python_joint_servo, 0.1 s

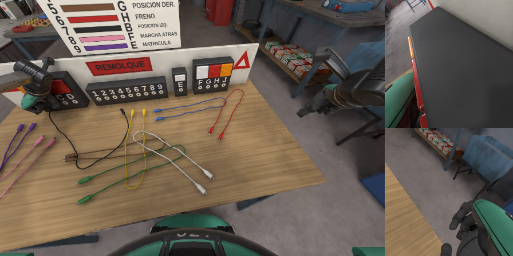R joints 92 92 -85 135 -129 80 -78, 439 -351 140, 20 17 -97, 64 -77 0, 13, tips 17 27 106, 17 67 107, 6 43 74, -10 40 66, -21 39 60. L joints 87 62 -94 63 -128 77 -70, 553 600 32, 15 3 -99, 11 -99 -1, 1, tips 18 -35 106, 19 -56 108, 6 -45 62, -10 -44 56, -22 -42 51. Torso joints 256. Base. Head 0 46. Camera 127 0 451, 61 0 -79, 0 -100 0
right.servo_j([1.598, 1.604, -1.488, 2.352, -2.243, 1.391, -1.367])
right.gripper.move(0.013)
right.move_thumb(0.017, 0.027, 0.106)
right.move_index(0.017, 0.067, 0.107)
right.move_middle(0.006, 0.043, 0.074)
right.move_ring(-0.010, 0.040, 0.066)
right.move_little(-0.021, 0.039, 0.060)
left.servo_j([1.517, 1.083, -1.645, 1.102, -2.231, 1.352, -1.229])
left.gripper.move(0.001)
left.move_thumb(0.018, -0.035, 0.106)
left.move_index(0.019, -0.056, 0.108)
left.move_middle(0.006, -0.045, 0.062)
left.move_ring(-0.010, -0.044, 0.056)
left.move_little(-0.022, -0.042, 0.051)
torso.move(0.256)
base.move(0.000, 0.000, 0.000)
head.move(0.000, 0.799)

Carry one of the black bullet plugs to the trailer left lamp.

right.servo_j([1.597, 1.599, -1.489, 2.348, -2.243, 1.392, -1.367])
right.move_thumb(0.018, 0.027, 0.106)
right.move_ring(-0.010, 0.041, 0.066)
left.servo_j([1.515, 1.054, -1.643, 1.057, -2.226, 1.344, -1.244])
left.gripper.move(0.000)
left.move_thumb(0.021, -0.055, 0.093)
left.move_index(0.023, -0.036, 0.093)
